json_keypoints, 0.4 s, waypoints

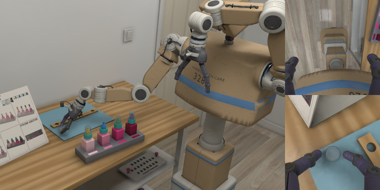R 478 -600 39, 47 -27 -84, -50 -87 0, 39, tips 0 -28 145, 0 28 147. L 284 19 469, 0 0 -100, 0 -100 0, 126, tips 0 75 146, 0 -74 147. Base. Camera 1278 678 973, -66 -61 -44, -70 71 7
{"right": {"points": [421.0, -567.7, 139.6, 492.5, -574.2, 39.0, 463.2, -625.5, 38.9], "thumb": [0.0, -28.1, 145.5], "index": [0.0, 27.6, 146.7]}, "left": {"points": [283.9, 18.9, 589.1, 283.6, -53.8, 468.9, 283.5, 92.3, 469.3], "thumb": [0.0, 74.6, 146.0], "index": [0.0, -74.0, 146.6]}, "base": [0.0, 0.0, 0.000]}

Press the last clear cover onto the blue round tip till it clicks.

{"right": {"points": [419.7, -567.5, 136.1, 489.5, -577.2, 35.7, 464.6, -621.6, 35.6], "thumb": [0.0, -24.1, 146.5], "index": [0.0, 22.6, 146.7]}, "left": {"points": [284.0, 19.7, 588.9, 283.9, -53.2, 468.8, 283.8, 92.9, 469.0]}, "base": [0.6, 0.0, 0.000]}
